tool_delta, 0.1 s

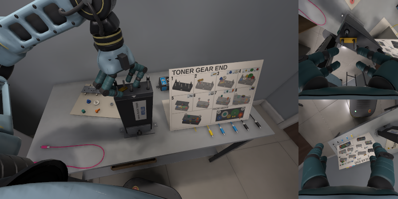R 319 103 162, 0 100 0, -97 0 25, 112, tips 19 -66 131, 19 66 131, -19 66 131, -19 -66 131. L -70 283 250, 11 99 -12, 74 0 67, 36, tips 19 26 111, 19 -26 110, -19 -26 111, -19 26 111. Base. Camera 598, 0 79 61, 100 0 0

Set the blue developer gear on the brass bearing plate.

R500500500500500500500 L520494460500504501497t500499500i500504499m500503498r500497498 B500500500
